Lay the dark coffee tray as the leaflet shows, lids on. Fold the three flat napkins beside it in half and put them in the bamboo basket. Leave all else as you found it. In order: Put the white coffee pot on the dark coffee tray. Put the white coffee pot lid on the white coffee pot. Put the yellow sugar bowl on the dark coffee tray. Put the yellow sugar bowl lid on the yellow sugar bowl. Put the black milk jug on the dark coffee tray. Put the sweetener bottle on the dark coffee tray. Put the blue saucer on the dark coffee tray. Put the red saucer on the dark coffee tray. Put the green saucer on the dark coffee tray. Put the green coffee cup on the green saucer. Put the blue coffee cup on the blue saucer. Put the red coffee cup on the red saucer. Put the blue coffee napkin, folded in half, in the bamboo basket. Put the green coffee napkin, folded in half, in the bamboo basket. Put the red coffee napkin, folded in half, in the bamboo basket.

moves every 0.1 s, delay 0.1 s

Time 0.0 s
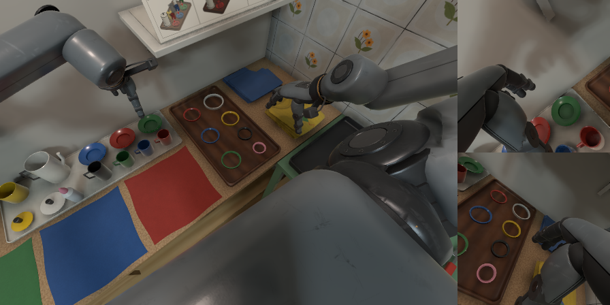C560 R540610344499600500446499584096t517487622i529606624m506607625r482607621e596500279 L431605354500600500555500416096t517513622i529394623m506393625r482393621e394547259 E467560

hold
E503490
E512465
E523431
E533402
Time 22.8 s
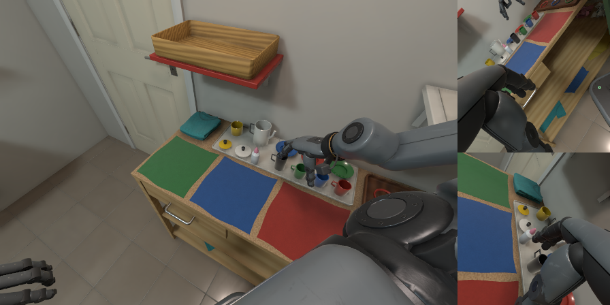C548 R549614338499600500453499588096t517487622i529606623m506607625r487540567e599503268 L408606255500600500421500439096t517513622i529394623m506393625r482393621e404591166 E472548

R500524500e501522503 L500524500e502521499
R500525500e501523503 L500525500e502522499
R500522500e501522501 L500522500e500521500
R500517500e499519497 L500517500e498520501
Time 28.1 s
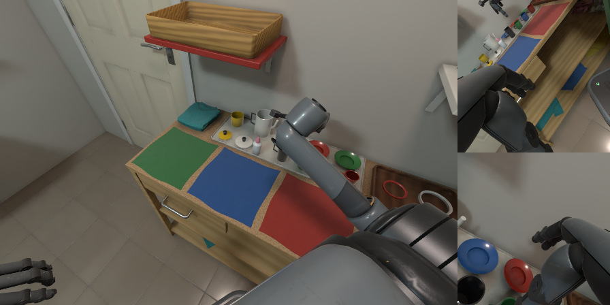C548 R566611375516597520561474575096t517487622i529606623m506607625r487540567e591609278 L408605255500600500421500439096t517513622i529394623m506393625r482393621e404592166 E472548

Re461524495
R499501501e459521495
Re467514496
hold
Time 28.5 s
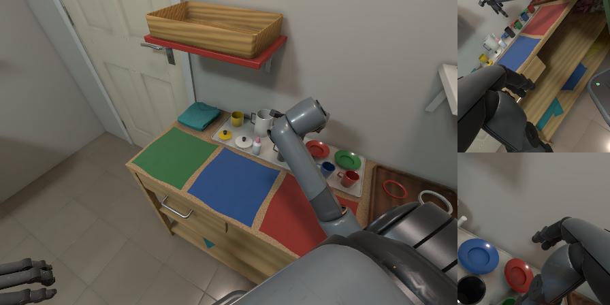C548 R566611375516597520561474575096t517487622i529606623m506607625r487540567e574619276 L408605255500600500421500439096t517513622i529394623m506393625r482393621e404592166 E472548

hold
hold
hold
Rt500502501i500498501m500497500r500495500
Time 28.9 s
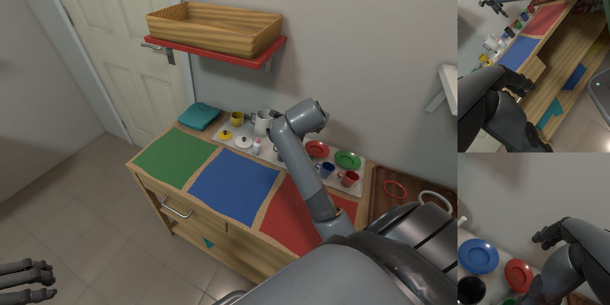C548 R566611375517597520561474575096t517487622i529606623m506607625r487540567e570621276 L408605255500600500421500439096t517513622i529394623m506393625r482393621e404592166 E472548

Rt501506502i500499500m500494500r500500505
Ri500499500m500494500r500502508
Ri500498500r500502508
Ri500496501r500503508
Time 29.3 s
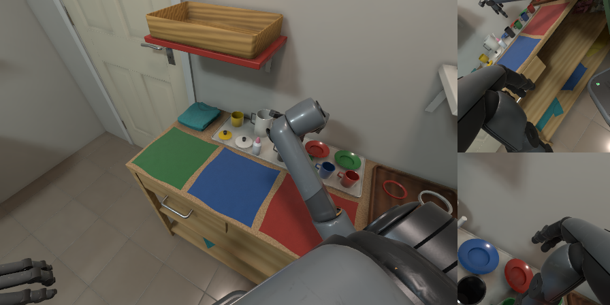C548 R566611375517597520561474575094t518492624i529604624m506601625r487540574e570621276 L408606255500600500421500439096t517513622i529394623m506393625r482393621e404592166 E472548

Rr500503508
Rr500504508
Rr500504508
Rr500505508
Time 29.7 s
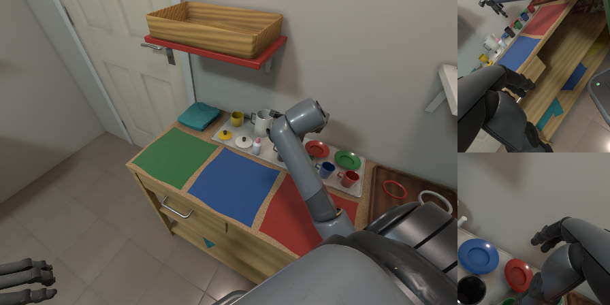C548 R566611375517597520561474575091t518493624i528600625m506601625r487544584e570621276 L408606255500600500421500439096t517513622i529394623m506393625r482393621e404592166 E472548

Rr500506508
Rr500506507
Rr500507507
R499500500r499508507
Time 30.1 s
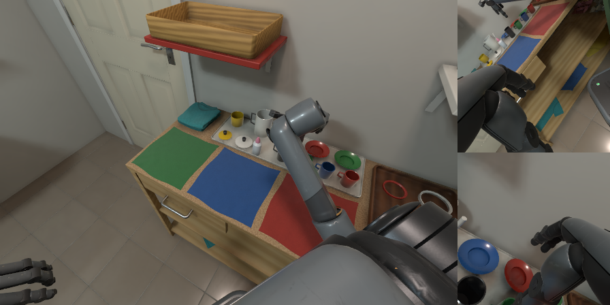C548 R566611375517597520561474575091t518493624i528600625m506601625r487550593e570621276 L408606255500600500421500439096t517513622i529394623m506393625r482393621e404592166 E472548

R496501503501501501500r499508507
R492502508502503501500r499509506
R486503514502506500500r499509506
R482504518503508500500r499510505
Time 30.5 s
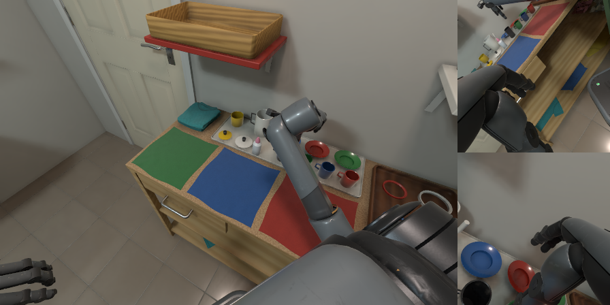C548 R564612377517596521564473572091t518493624i528600625m506601625r486561601e568621277 L408605255500600500421500439096t517513622i529394623m506393625r482393621e404592166 E472548

R479505520504509500500r499510505
R478505521504510500500r499511504
R477505522504510501500r499511503
R477505522504510501500r499511503
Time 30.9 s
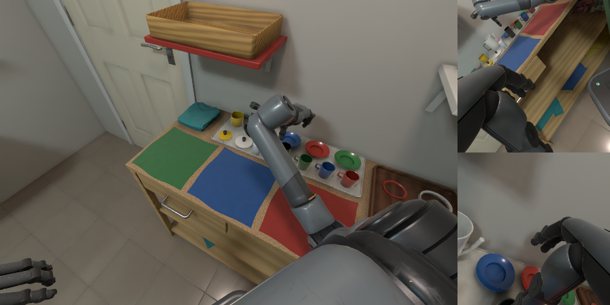C548 R555613386520595524573470561091t518493624i528600625m506601625r485574608e560620286 L408606255500600500421500439096t517513622i529394623m506393625r482393621e404592166 E472548

R478505522503509500500r499508503
R478505523503509500500r500506502
R479505524503509500500r500505502
R480504524503508500500r500504502e482487524
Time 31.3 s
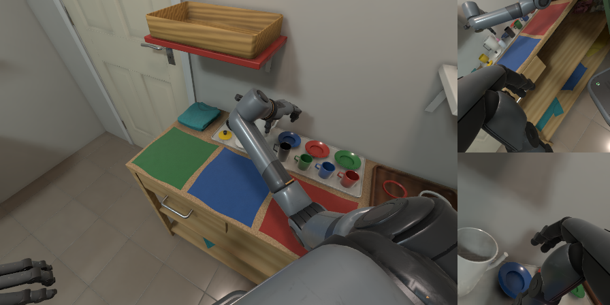C548 R545616398523594525582467547091t518493624i528600625m506601625r484585611e548616299 L408606255500600500421500439096t517513622i529394623m506393625r482393621e404592166 E472548

R481504524502507500500r500504502
R483504523502506500500r500503502
R485503520502505500500r500503502
R488502516501505500500r500504502
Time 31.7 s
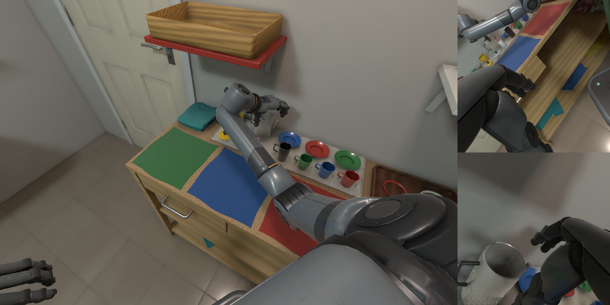C548 R538617406525593526586466538091t518493624i528600625m506601625r484589613e542611306 L408605255500600500421500439096t517513622i529394623m506393625r482393621e404592166 E472548

R492501512r500504502
R495501508501502500500r500504502
R497501504r500504501
Rr500504501
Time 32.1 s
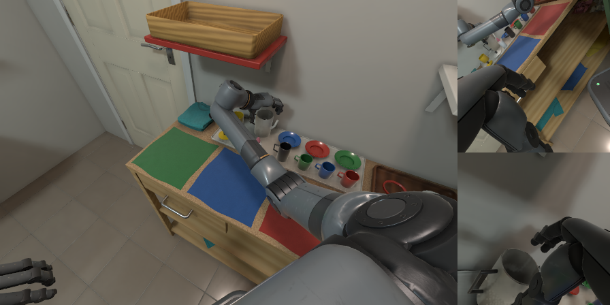C548 R534618411527593525588466533091t518493624i528600625m506601625r483594616e536606311 L408606255500600500421500439096t517513622i529394623m506393625r482393621e404592166 E472548

Rr500504501
Rr500504501
Rr500504501
Rr500504501
Rr500504501
Rr500504501
Rr500505500
Rr500505500
R502501501r500505500
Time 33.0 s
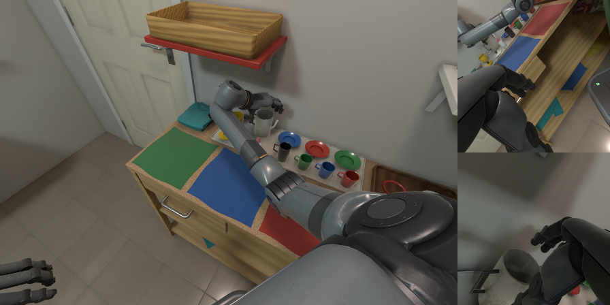C548 R534618411527593526588466534091t518493624i528600625m506601625r482605619e537606311 L408605255500600500421500439096t517513622i529394623m506393625r482393621e404592166 E472548

R503503502r500505500
R503504503500501501500r500505499
R502504504r500505499
R502503504501500500500r500505499
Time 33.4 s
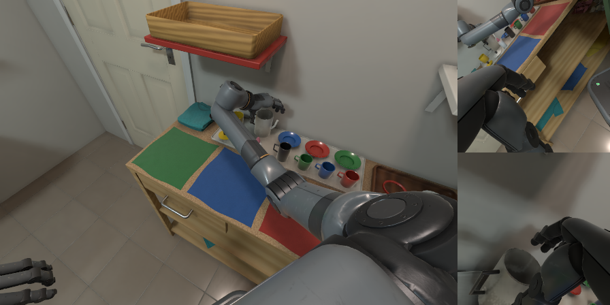C548 R535619412526593525588466533091t518493624i528600625m506601625r481613618e536606312 L408605255500600500421500439096t517513622i529394623m506393625r482393621e404592166 E472548

R503503503501500500500r500504499
R503504502r500503499
R503504502
R502505502501500500500r500501500
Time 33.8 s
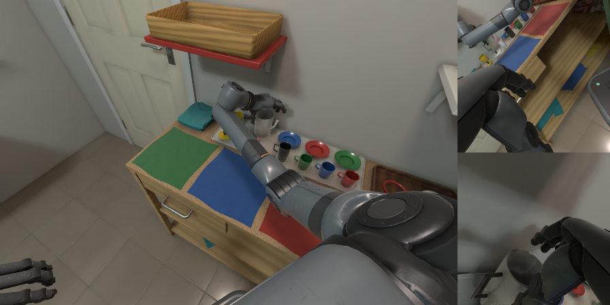C548 R536621414526593526588466533091t518493624i528600625m506601625r481618617e537606312 L408605255500600500421500439096t517513622i529394623m506393625r482393621e404592166 E472548

R502505502
R502505502
R502505502500501500500
R501505501
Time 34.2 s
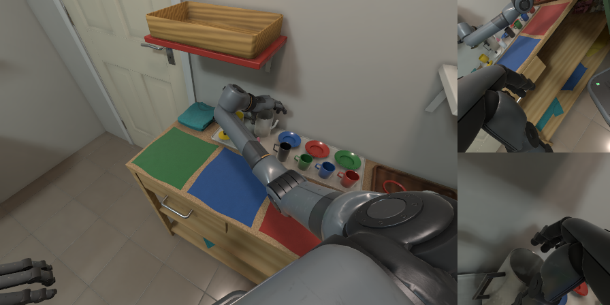C548 R537623415526593527588466532091t518493624i528600625m506601625r481618617e537606312 L408606255500600500421500439096t517513622i529394623m506393625r482393621e404592166 E472548

R500505500
R500506500
R500506500
R500506500
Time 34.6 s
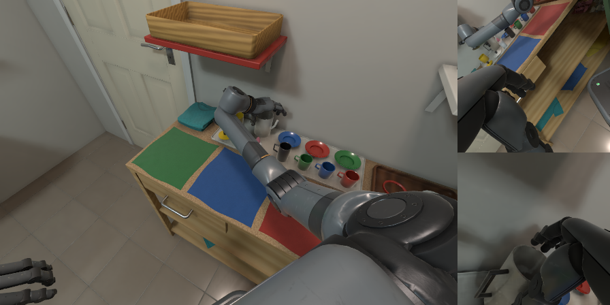C548 R537625415526593527589466532091t518493624i528600625m506601625r481618617e537606312 L408606255500600500421500439096t517513622i529394623m506393625r482393621e404592166 E472548

R500506500
R500506500
R500505500
R501505500
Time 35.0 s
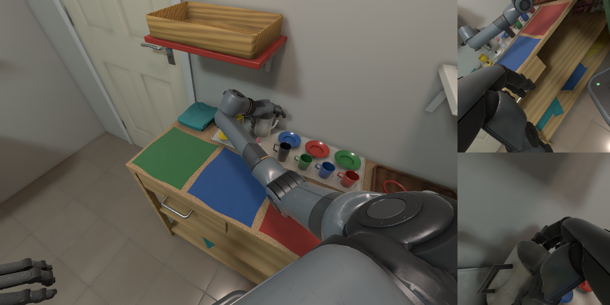C548 R537628415526593527589466532091t518493624i528600625m506601625r481618617e537606312 L408606255500600500421500439096t517513622i529394623m506393625r482393621e404592166 E472548

R501504500
hold
Ri500499500
hold
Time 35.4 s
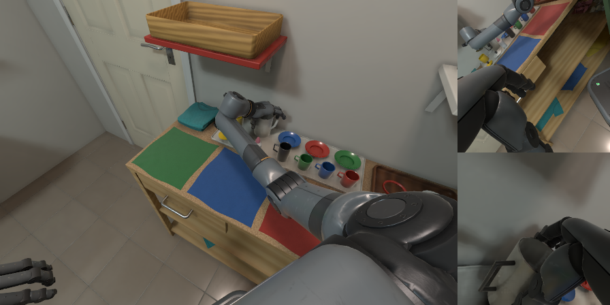C548 R538629415526593527588466532091t518493624i528600625m506601625r481618617e537606311 L408605255500600500421500439096t517513622i529394623m506393625r482393621e404592166 E472548

Ri500499500
Rt501505500i500497500m500493500
Rt501511500i499490501m500485500
Rt502512500i499489501m500485500
Rt502516499i499485501m500487500
Rt503523498i499485501
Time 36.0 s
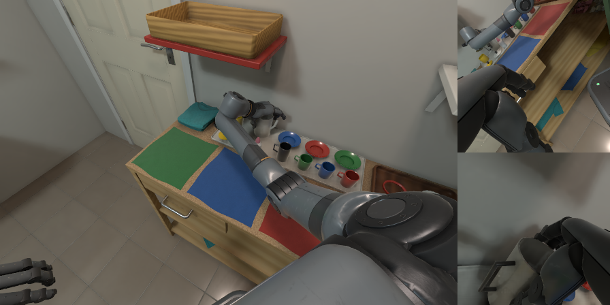C548 R538629415526593527589466532074t519499624i528594625m506586625r481618617e537606311 L408605255500600500421500439096t517513622i529394623m506393625r482393621e404592166 E472548

Rt504530497i499485500m500493499
Rt504535496m500490499
Rt504536495m500487498
hold
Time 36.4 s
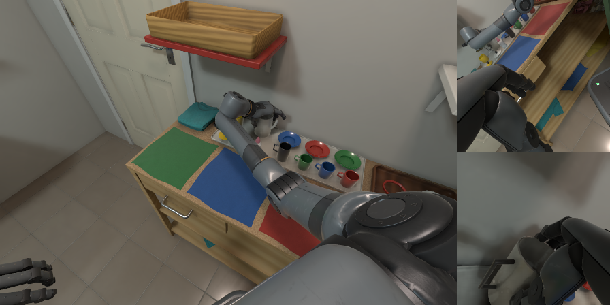C548 R538629415526593526589466532069t521503624i528592624m506585625r481618617e537606311 L408606255500600500421500439096t517513622i529394623m506393625r482393621e404592166 E472548

Rt503534496m500486497
hold
hold
R500497499
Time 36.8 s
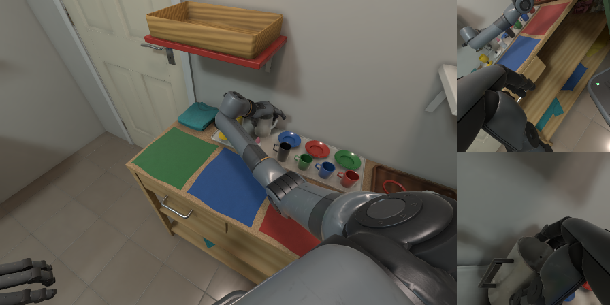C548 R538629415526593526589466532069t521503624i528592624m506585624r481618617e537606311 L408605255500600500421500439096t517513622i529394623m506393625r482393621e404592166 E472548

R500494499
R500489498
R500484497
R500482494
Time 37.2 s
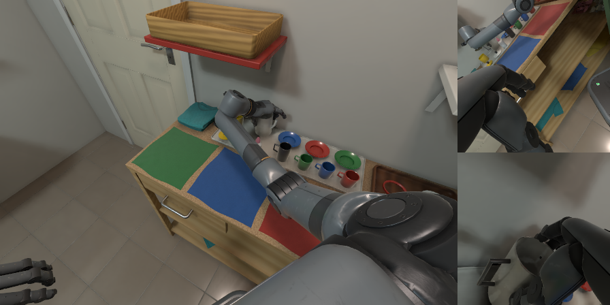C548 R538627414526593526589466532066t522504624i528590624m506584624r481618617e537606311 L408605255500600500421500439096t517513622i529394623m506393625r482393621e404592166 E472548

R501483491
R501487491
R501492493
R501496496
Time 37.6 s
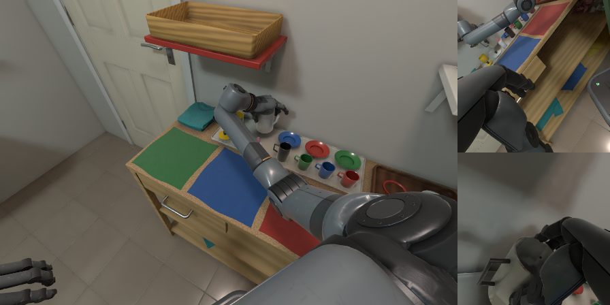C548 R538620411526593527589466532066t522505624i528590624m506584624r481618617e538607310 L408605255500600500421500439096t517513622i529394623m506393625r482393621e404592166 E472548

hold
hold
R505498496500498500500
R511497491501496500500
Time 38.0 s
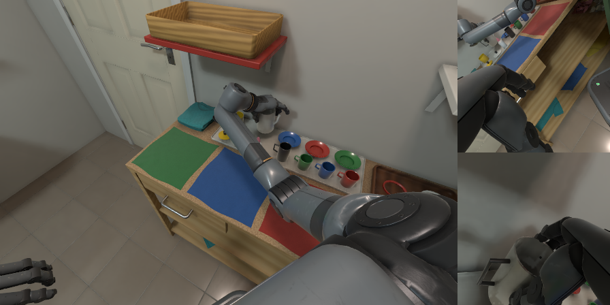C548 R538619410526593526589466532066t522505624i528590624m506584624r481618617e538608310 L408605255500600500421500439096t517513622i529394623m506393625r482393621e404592166 E472548

R518496485501494499500
R524495480501492499500
R527494478500491499500e531516474
R529494476500490499500e533514472
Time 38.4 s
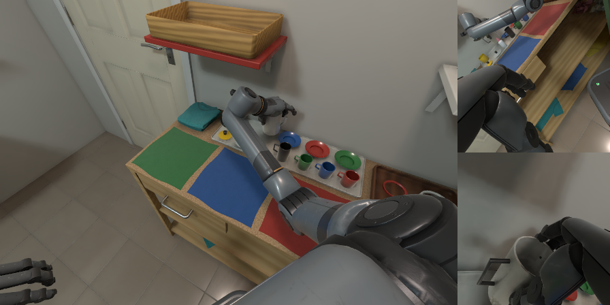C548 R545618405524592530585465539066t522505624i528590624m506584624r481618617e546614302 L408606255500600500421500439096t517513622i529394623m506393625r482393621e404592166 E472548

R529494476501490499500e532512469
R530494476501489500500e532510467
R530494476500487500500
R531495476500486500500
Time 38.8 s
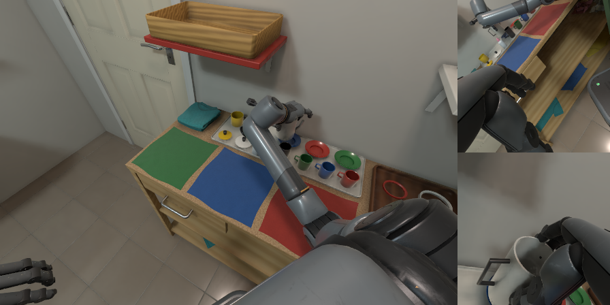C548 R557616394520592534577464552066t522505624i528590624m506584624r481618617e560619289 L408605255500600500421500439096t517513622i529394623m506393625r482393621e404592166 E472548

R530495477500486500500
R530494476500486500500
R530494476501485500500e531494459
R531495476501485500500e531490458
